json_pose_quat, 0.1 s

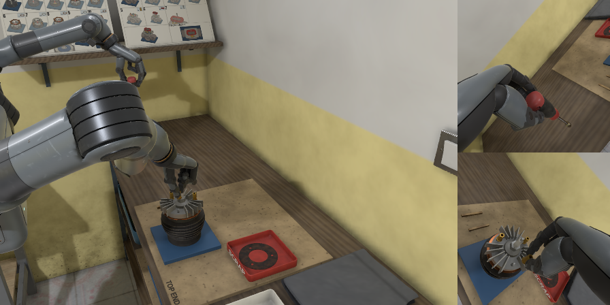R 490 -23 212, -2 -1 -100, 90 43 -2, 0, tips 16 37 123, 24 57 125, 6 45 65, -13 42 57. L 500 449 397, 0 0 -100, -94 34 0, 20, tips 16 -28 124, 25 -67 125, 6 -60 123, -14 -43 57. Base. Camera 222 -862 738, 40 81 -43, 89 -45 -2
{"right": {"position": [0.490, -0.023, 0.212], "rotation": [0.005, -0.536, -0.844, 0.007], "gripper": 0.000, "thumb": [0.016, 0.037, 0.123], "index": [0.024, 0.057, 0.125], "middle": [0.006, 0.045, 0.065], "ring": [-0.013, 0.042, 0.057]}, "left": {"position": [0.500, 0.449, 0.397], "rotation": [0.000, 0.574, -0.819, -0.002], "gripper": 0.020, "thumb": [0.016, -0.028, 0.124], "index": [0.025, -0.067, 0.125], "middle": [0.006, -0.060, 0.123], "ring": [-0.014, -0.043, 0.057]}, "base": [0.000, 0.000, 0.000]}

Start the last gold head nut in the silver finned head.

{"right": {"position": [0.492, -0.021, 0.182], "rotation": [0.002, -0.547, -0.837, 0.001], "thumb": [0.017, 0.042, 0.121], "index": [0.023, 0.051, 0.122]}, "left": {"position": [0.499, 0.447, 0.398], "gripper": 0.005, "thumb": [0.019, -0.042, 0.120], "index": [0.024, -0.055, 0.121], "middle": [0.005, -0.059, 0.122]}}
